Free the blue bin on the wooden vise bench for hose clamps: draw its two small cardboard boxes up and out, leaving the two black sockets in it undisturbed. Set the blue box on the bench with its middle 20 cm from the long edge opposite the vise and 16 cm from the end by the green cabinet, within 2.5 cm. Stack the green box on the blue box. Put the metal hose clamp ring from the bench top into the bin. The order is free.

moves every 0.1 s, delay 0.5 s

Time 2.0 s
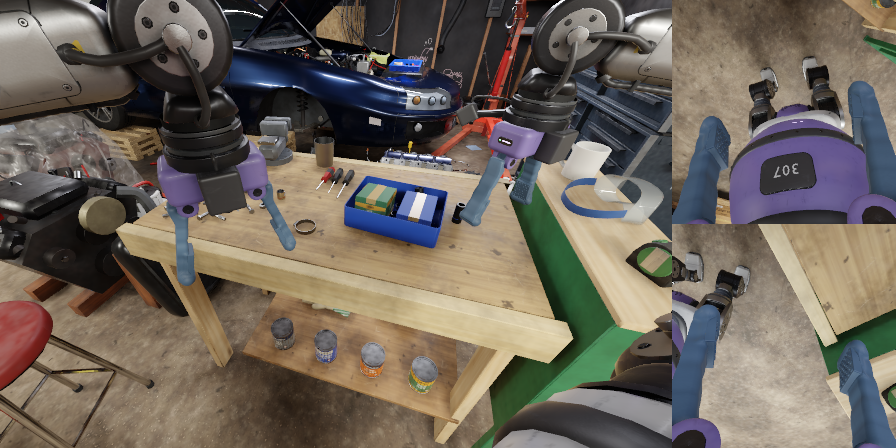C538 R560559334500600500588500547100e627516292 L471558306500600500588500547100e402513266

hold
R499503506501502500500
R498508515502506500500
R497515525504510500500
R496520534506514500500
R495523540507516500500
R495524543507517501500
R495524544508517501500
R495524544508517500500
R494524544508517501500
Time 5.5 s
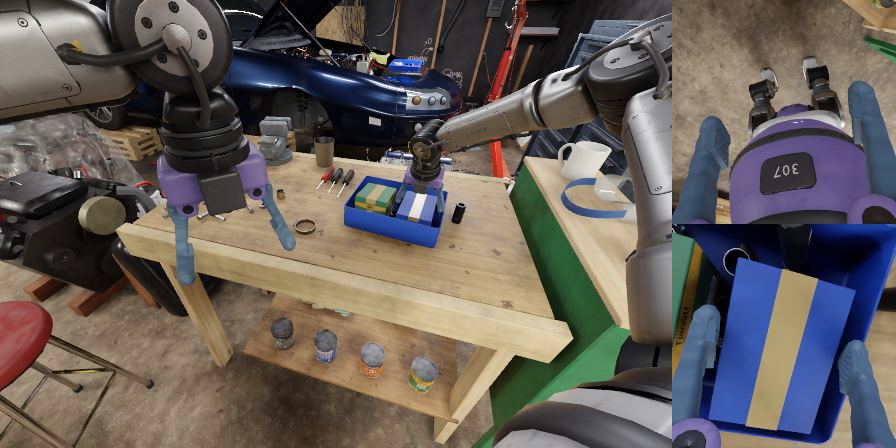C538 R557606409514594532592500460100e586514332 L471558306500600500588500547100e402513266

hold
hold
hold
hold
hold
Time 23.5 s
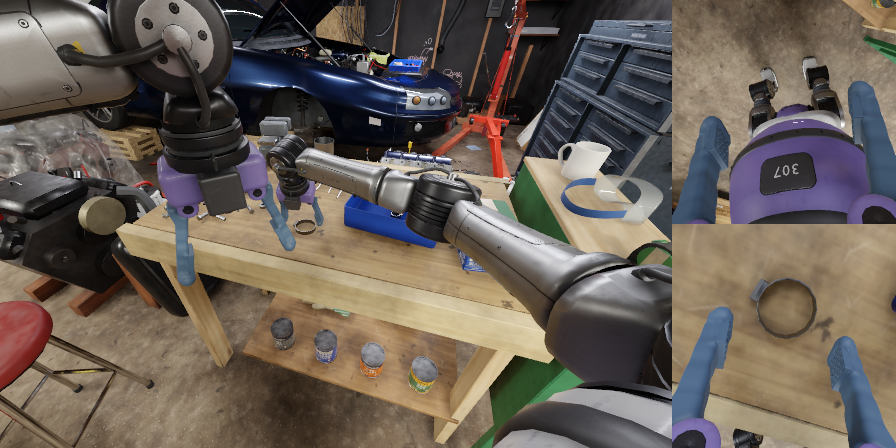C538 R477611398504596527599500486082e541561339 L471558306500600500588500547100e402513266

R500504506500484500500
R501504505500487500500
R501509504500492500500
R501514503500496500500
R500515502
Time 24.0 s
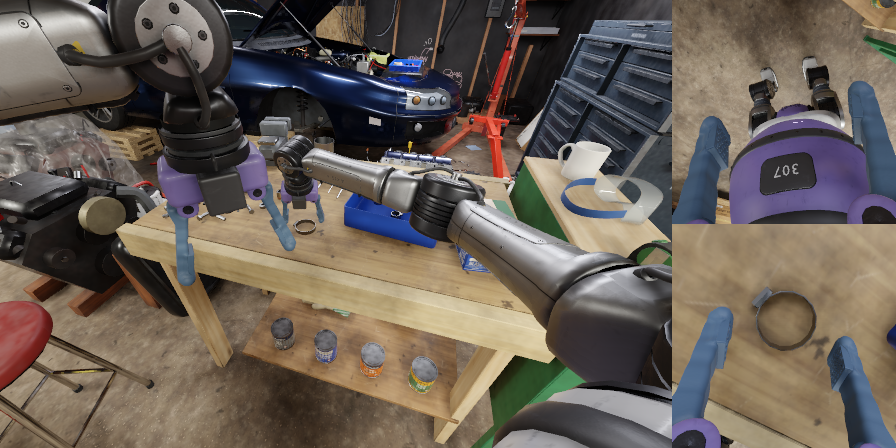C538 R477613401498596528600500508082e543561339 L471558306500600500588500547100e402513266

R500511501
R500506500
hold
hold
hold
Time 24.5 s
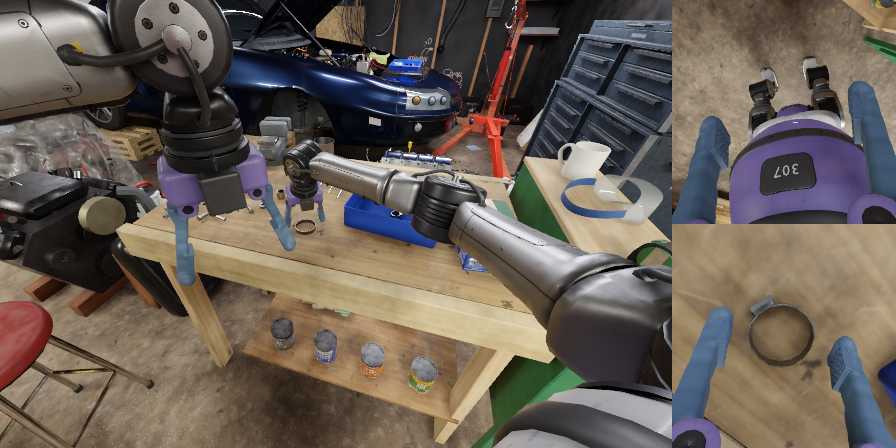C538 R477617404492596526596500528082e544562339 L471558306500600500588500547100e402513266

R500500500500500500474
hold
hold
hold
hold
R500500500500500500497
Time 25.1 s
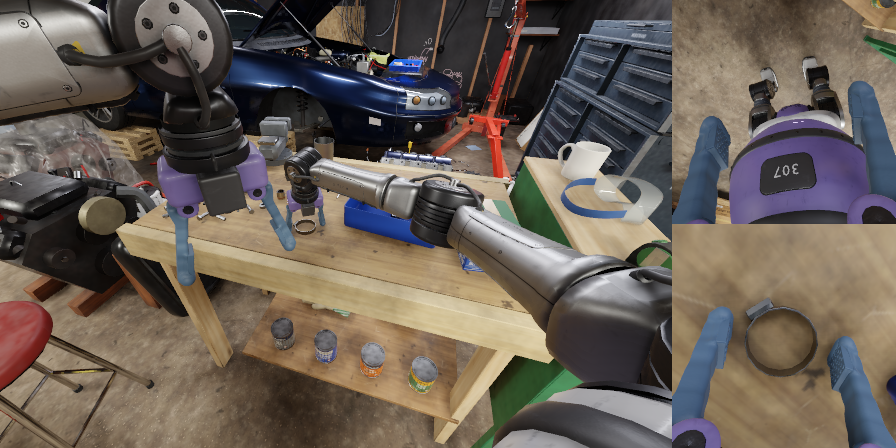C538 R477620404492596526596500529082e543563338 L471558306500600500588500547100e402513266

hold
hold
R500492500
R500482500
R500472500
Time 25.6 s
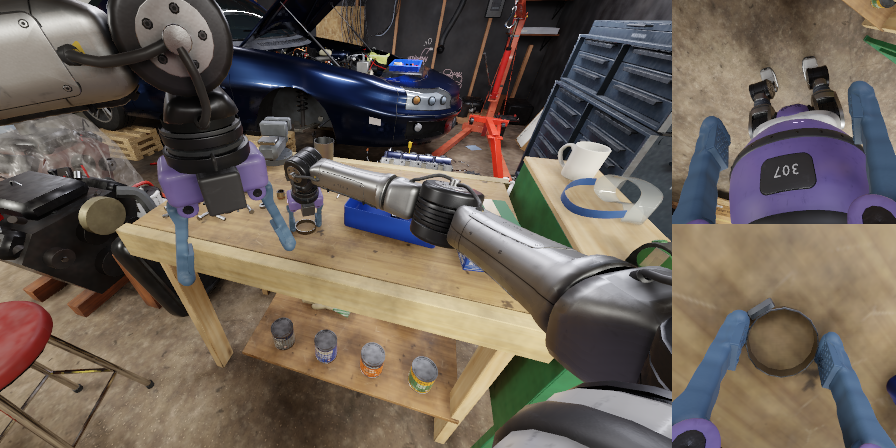C538 R477620404492596527596500529058e543563338 L471558306500600500588500547100e402513266

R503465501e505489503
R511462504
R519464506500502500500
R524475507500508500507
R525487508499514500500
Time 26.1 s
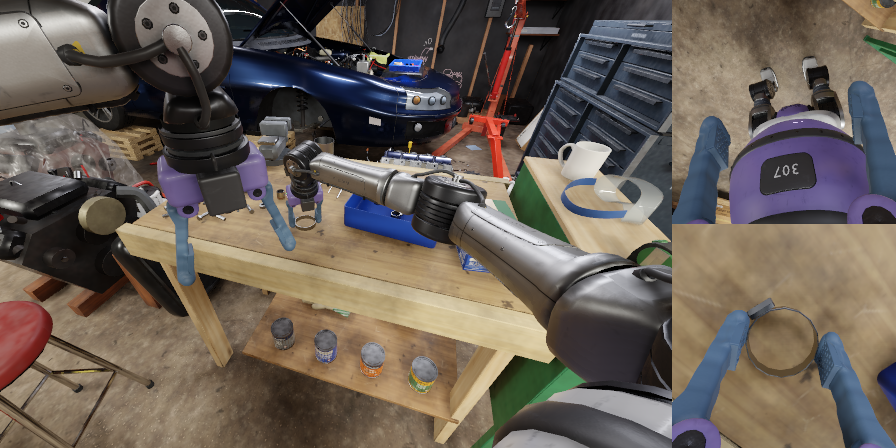C538 R477615404492596527596500529058e544562339 L471558306500600500588500547100e402513266

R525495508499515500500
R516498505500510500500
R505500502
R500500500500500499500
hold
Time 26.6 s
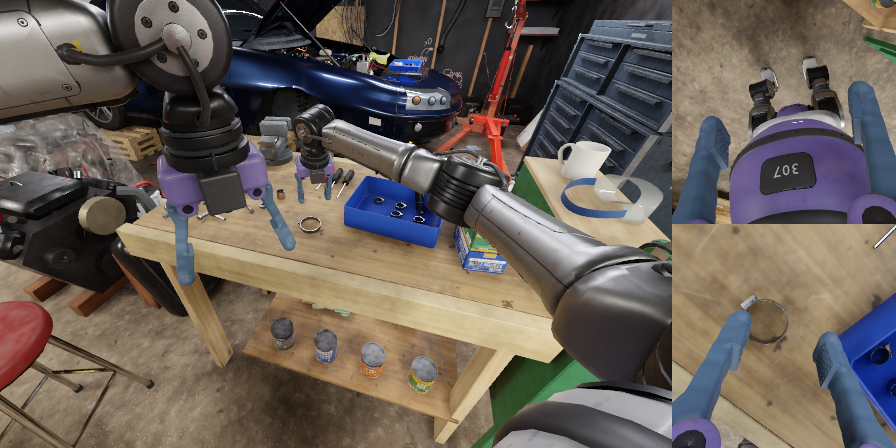C538 R486598407494596527598500520055e550555341 L471558306500600500588500547100e402513266

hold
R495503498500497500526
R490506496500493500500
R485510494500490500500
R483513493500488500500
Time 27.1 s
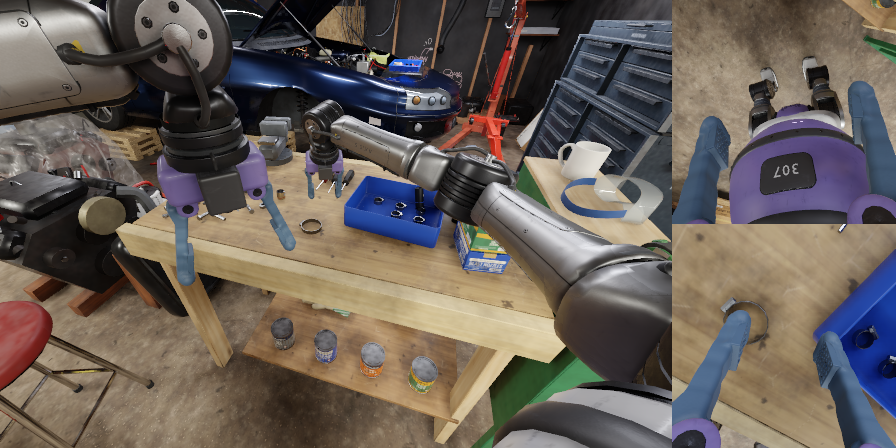C538 R492597409498596527600500509056e553554341 L471558306500600500588500547100e403513266

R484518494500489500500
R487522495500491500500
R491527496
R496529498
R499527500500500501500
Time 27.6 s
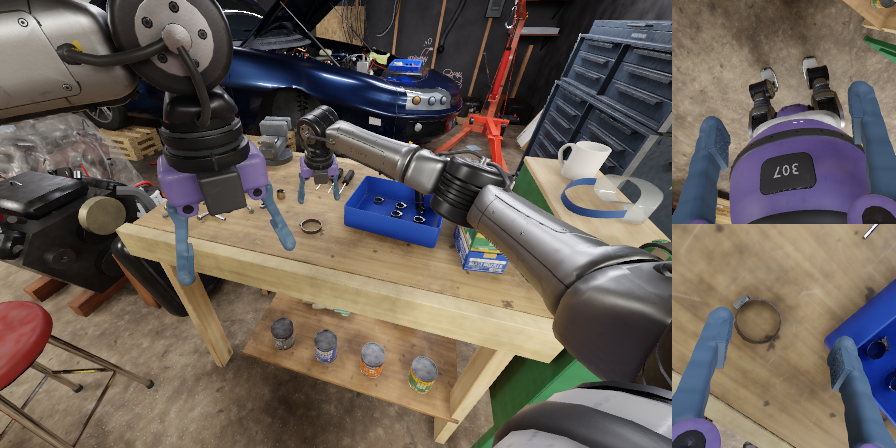C538 R487600407495596527598500521082e551555341 L471558306500600500588500547100e403513266

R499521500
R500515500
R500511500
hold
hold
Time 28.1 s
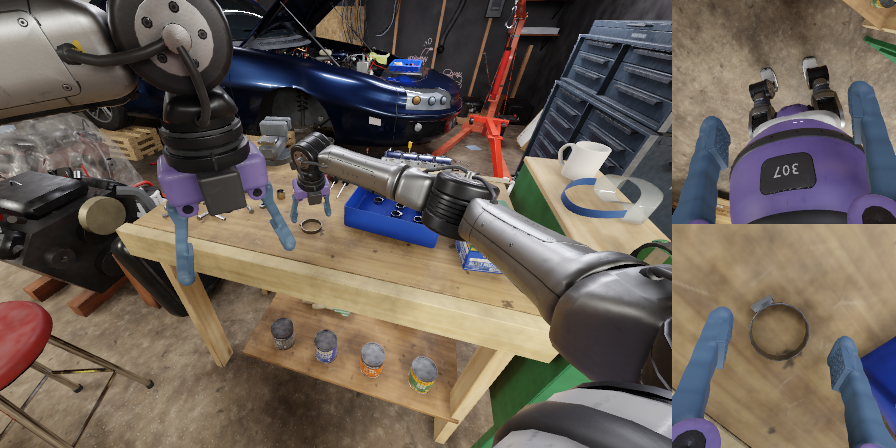C538 R482614405492596526595500531082e548560340 L471558306500600500588500547100e403513266

hold
R500500500
R500500500500500500474
hold
hold
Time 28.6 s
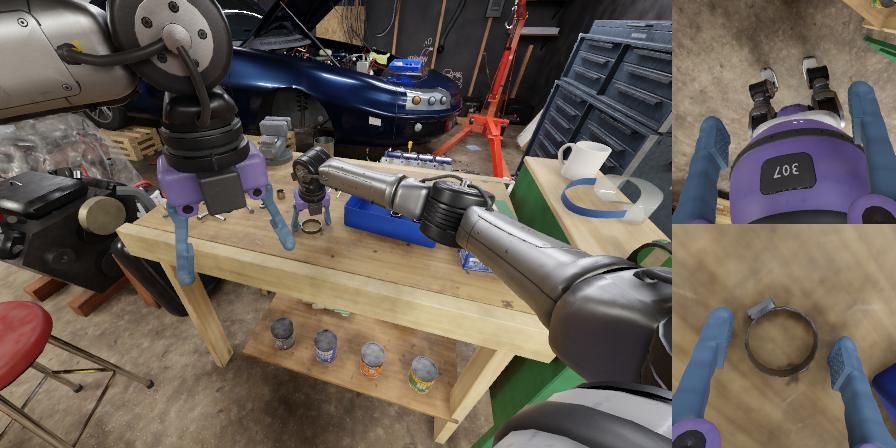C538 R481620405491596526595500531082e548564339 L471558306500600500588500547100e402513266

hold
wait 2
R500500500500500500497
hold
hold
R500492500
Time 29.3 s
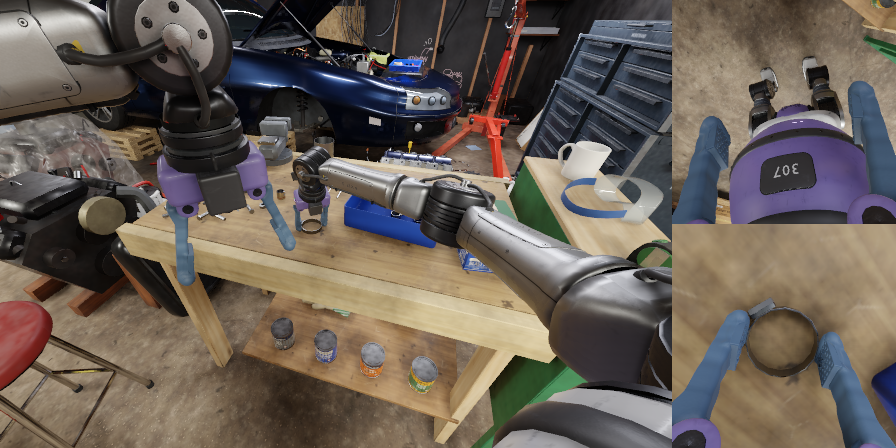C538 R481620405491596526595500531058e548564339 L471558306500600500588500547100e402513266

R500482500
R500471500
R502464500
R508460503
R516462507500503500500
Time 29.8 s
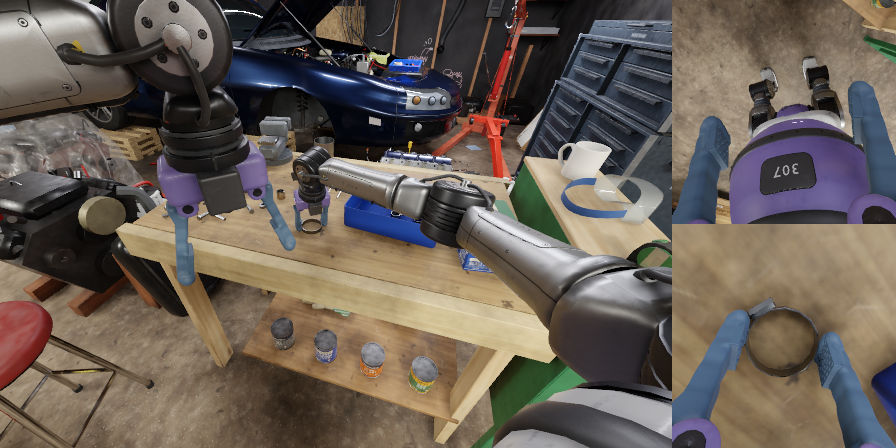C538 R481620405491596526595500531058e548564339 L471558306500600500588500547100e402513266

R521474509500509500500
R524488510500515500500
R530497511500517499500
R536500514500518499500e512502500
R539501515500518500500
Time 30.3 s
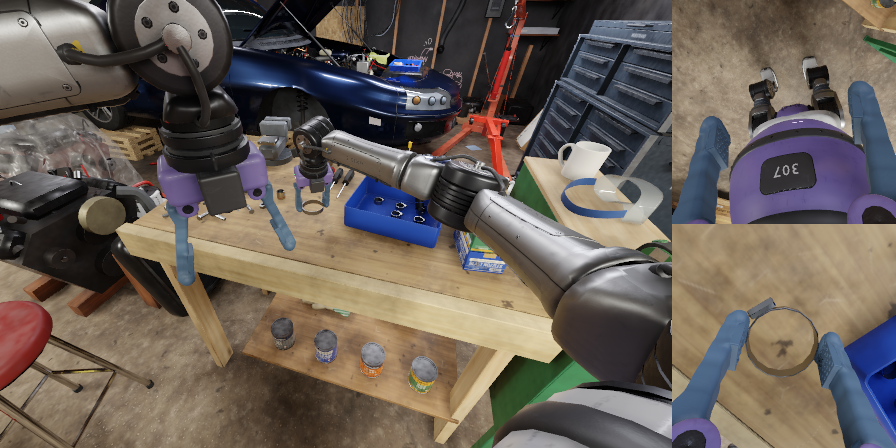C538 R484602406491596526595500530058e550557341 L471558306500600500588500547100e403513266

R539502515500517500500
R539501515500517500500
R538500514500518500500
R536500513500517500500
R532501512500514500500
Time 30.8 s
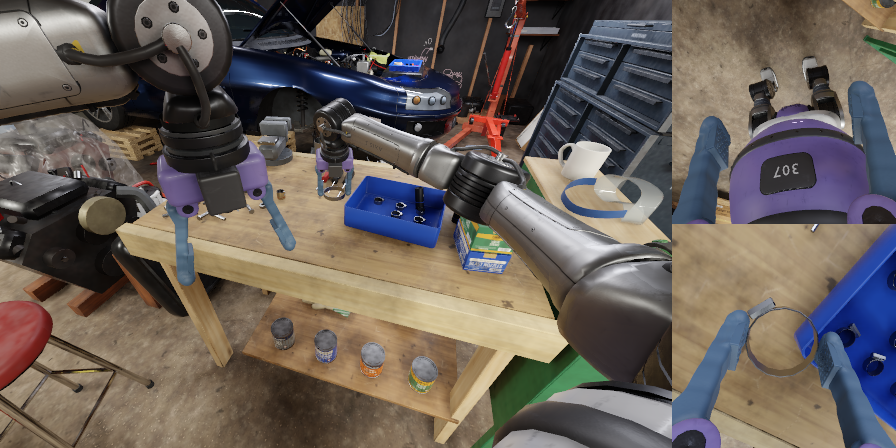C538 R500597412500596528600500501058e557553341 L471558306500600500588500547100e402513266

R524501509500511499500
R516500506500508499500
R508500503
hold
hold
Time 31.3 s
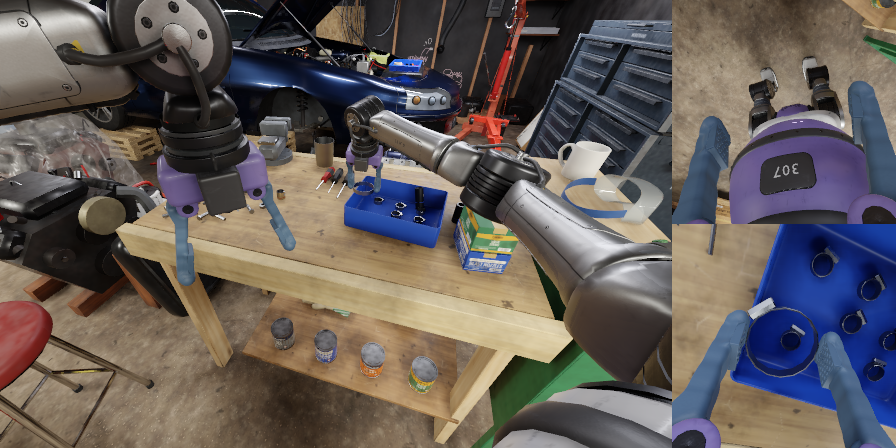C538 R521597420508596526595500469058e563553341 L471558306500600500588500547100e402513266

hold
R501508503
R502517506
R503526507
R503530507
R502530506
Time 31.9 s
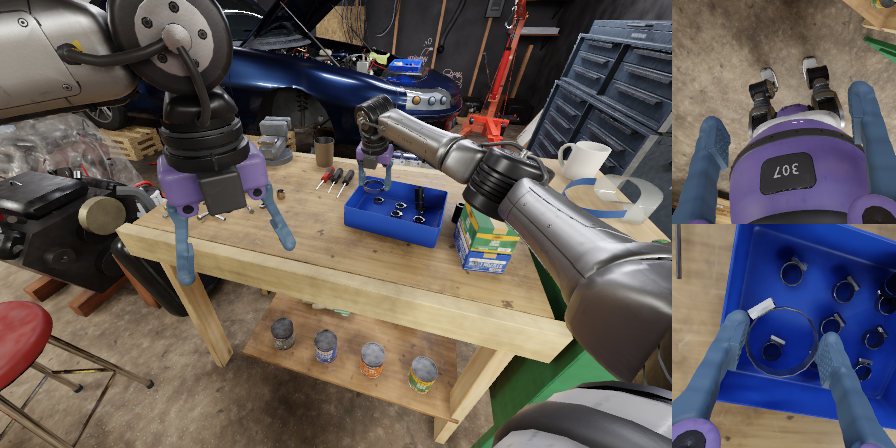C538 R527597422511596525592500460058e564552341 L471558306500600500588500547100e402513266

R501526504
R500519501
R500513500
R500509500
R500508500
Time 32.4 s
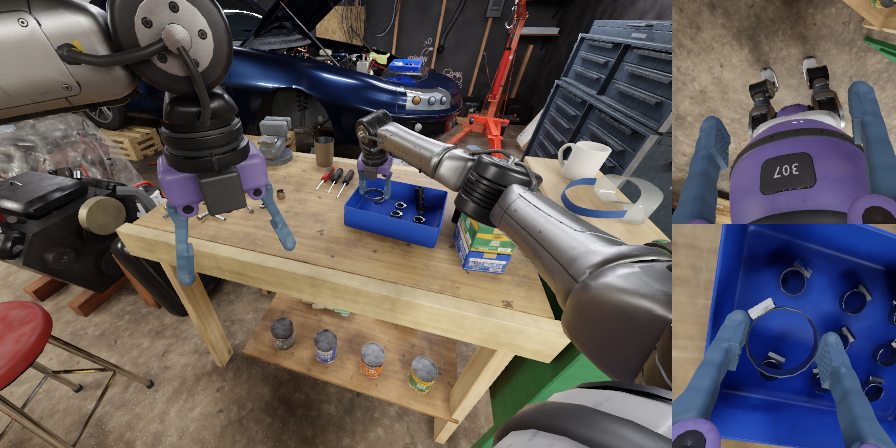C538 R528608425511596525592499460058e561555341 L471558306500600500588500547100e402513266

R500505500
hold
hold
R500500500500500500509
hold
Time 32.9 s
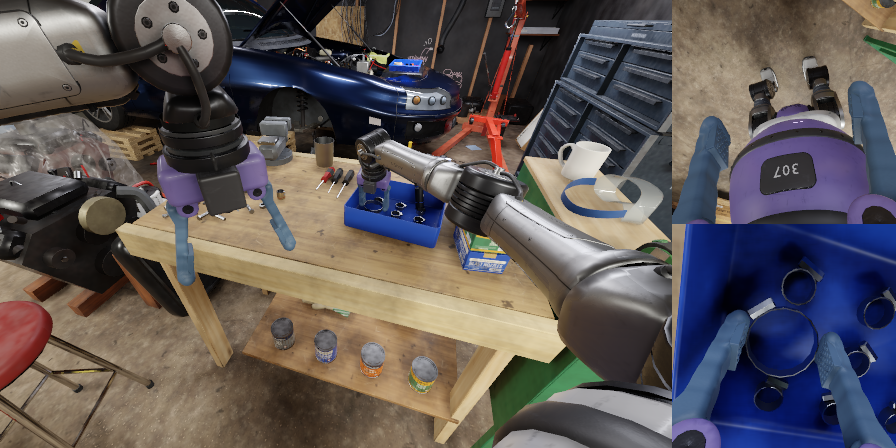C538 R529618426511596525592500460058e558559340 L471558306500600500588500547100e402513266

hold
hold
hold
hold
R500491500
R500482500
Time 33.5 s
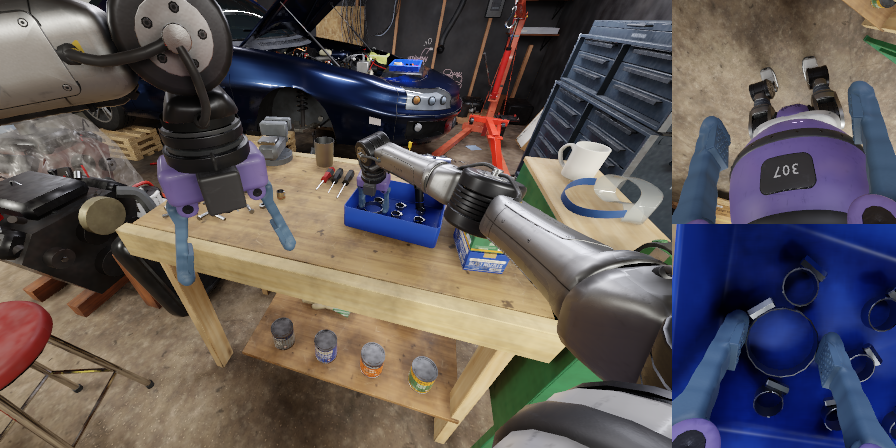C538 R529619426511596525592500460066e558559340 L471558306500600500588500547100e402513266

R500474500
R500468500
R500461500
R500457500
R500459500
R500464500
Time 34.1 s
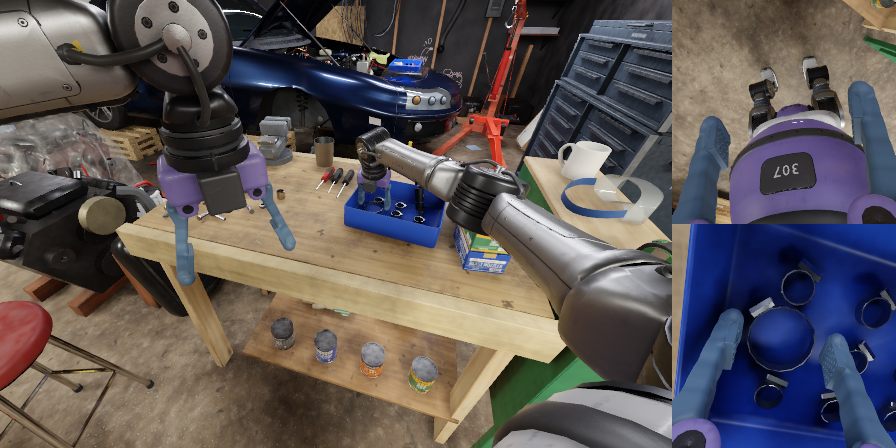C538 R529615426511596525592500460067e559558341 L471558306500600500588500547100e402513266

R500473500
R500482500
R500491500
R500497500
hold
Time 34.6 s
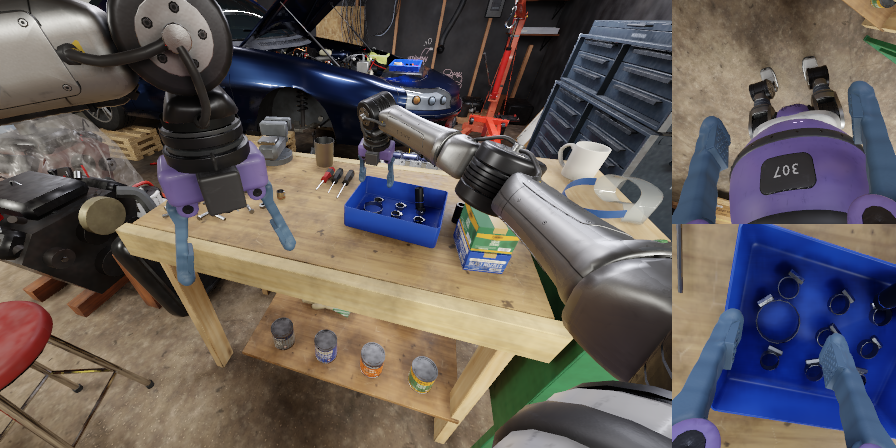C538 R529594426511596525592500460067e561549342 L471558306500600500588500547100e402513266

hold
hold
hold
hold
hold
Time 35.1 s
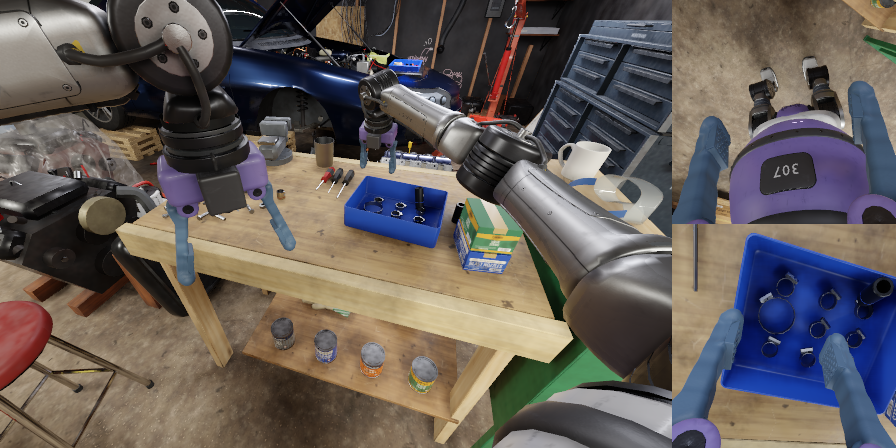C538 R529585426511596525592500460067e560544342 L471558306500600500588500547100e402513266

hold
hold
hold
hold
hold
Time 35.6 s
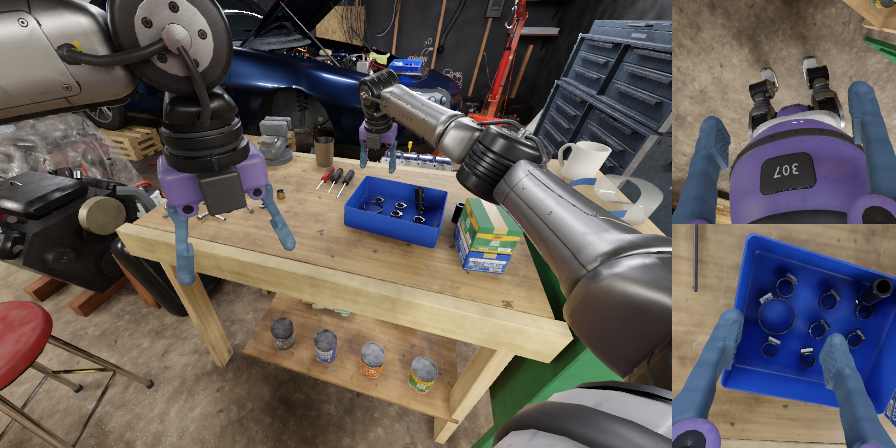C538 R529585426511596525592500460067e560544342 L471558306500600500588500547100e402513266

hold
hold
hold
hold
hold
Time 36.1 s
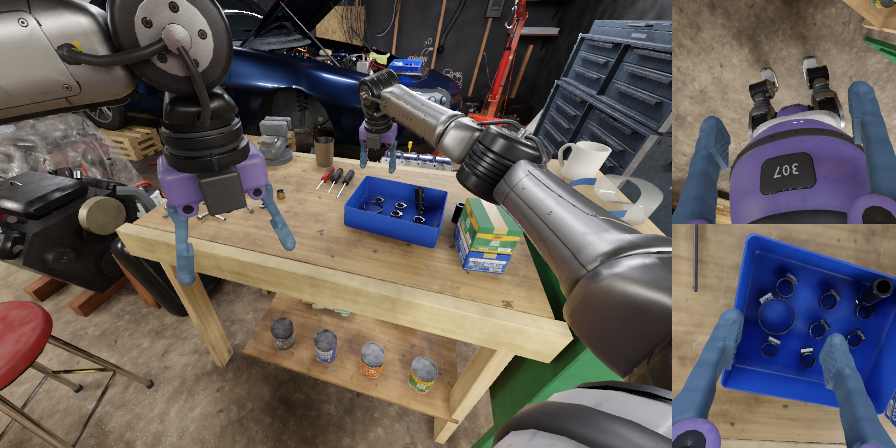C538 R529585426511596525592500460067e560544342 L471558306500600500588500547100e402513266

done
